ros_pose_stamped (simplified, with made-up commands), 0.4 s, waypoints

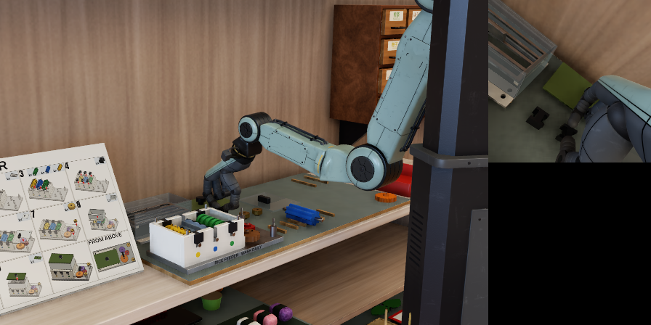R 532 368 32, -7 -5 -100, 83 55 -9, 7, tips 22 37 129, 25 72 131, 8 54 76, -13 52 67. Base. Camera -1117 628 579, 95 -18 -24, -19 -98 1
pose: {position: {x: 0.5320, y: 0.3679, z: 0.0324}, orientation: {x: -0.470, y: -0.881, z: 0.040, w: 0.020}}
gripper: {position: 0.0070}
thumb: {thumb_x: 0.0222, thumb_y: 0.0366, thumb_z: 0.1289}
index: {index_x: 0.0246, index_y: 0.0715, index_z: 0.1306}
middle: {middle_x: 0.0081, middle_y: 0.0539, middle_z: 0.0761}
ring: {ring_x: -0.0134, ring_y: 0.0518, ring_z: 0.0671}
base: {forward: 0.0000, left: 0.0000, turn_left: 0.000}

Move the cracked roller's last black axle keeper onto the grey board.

pose: {position: {x: 0.5313, y: 0.3682, z: 0.0277}, orientation: {x: -0.471, y: -0.881, z: 0.038, w: 0.018}}
gripper: {position: 0.0083}
thumb: {thumb_x: 0.0222, thumb_y: 0.0356, thumb_z: 0.1289}
index: {index_x: 0.0245, index_y: 0.0725, index_z: 0.1308}
middle: {middle_x: 0.0081, middle_y: 0.0531, middle_z: 0.0767}
ring: {ring_x: -0.0134, ring_y: 0.0511, ring_z: 0.0678}
